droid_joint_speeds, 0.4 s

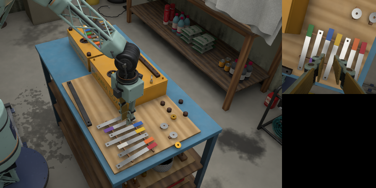R joints 39 31 102 1 48 -50, 614 -466 132, 0 2 -100, 18 -98 -2, 27. Torso joints 17. Base. Camera 206 -1215 1072, 39 62 -68, 86 -51 3

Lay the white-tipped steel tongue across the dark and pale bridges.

[0.13, 0.16, -0.03, -0.01, -0.13, 0.21, 0.85, 0.000, 0.000, 0.000, 0.000]
